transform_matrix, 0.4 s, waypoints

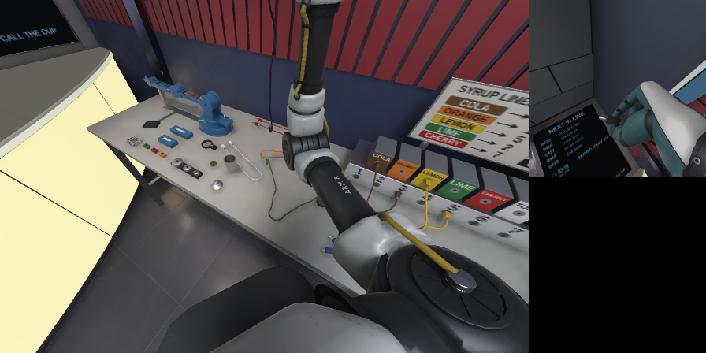R 535 -222 749, 60 76 27, 53 -62 58, 4, tips 16 32 124, 16 57 125, 7 45 63, -10 43 55, -22 42 51. Base. Head -25 48. Camera 82 -37 600, 58 -28 -77, -42 -91 1
matrix: -0.605 0.529 0.595 0.535 0.201 -0.622 0.757 -0.222 0.771 0.578 0.270 0.749; gripper: 0.004; thumb: 0.016 0.032 0.124; index: 0.016 0.057 0.125; middle: 0.007 0.045 0.063; ring: -0.010 0.043 0.055; little: -0.022 0.042 0.051
base: 0.000 0.000 0.000
head: -0.436 0.838

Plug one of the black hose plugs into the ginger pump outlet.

matrix: -0.605 0.529 0.595 0.535 0.202 -0.621 0.757 -0.221 0.770 0.578 0.269 0.749; gripper: 0.000; thumb: 0.017 0.047 0.119; index: 0.018 0.043 0.119; little: -0.021 0.042 0.051
base: -0.080 -0.043 -0.076
